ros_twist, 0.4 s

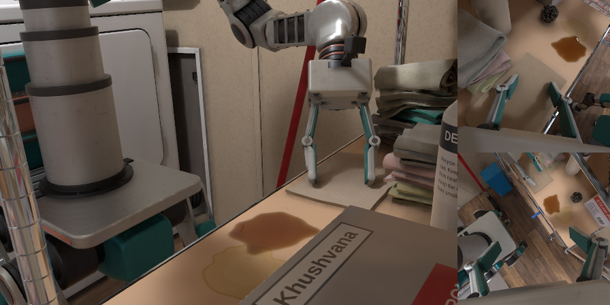R 395 -129 911, 16 29 -94, 92 -39 3, 144. L 561 113 652, 32 -56 -77, -87 -49 0, 70. Camera 821 -441 903, -62 71 -34, 77 64 -6

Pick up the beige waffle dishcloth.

right_twist: {linear: {x: 0.000, y: 0.000, z: 0.000}, angular: {x: 0.00, y: 0.00, z: 0.00}}
right_gripper: {position: 0.144}
left_twist: {linear: {x: -0.003, y: -0.008, z: 0.002}, angular: {x: 0.01, y: 0.01, z: 0.00}}
left_gripper: {position: 0.054}
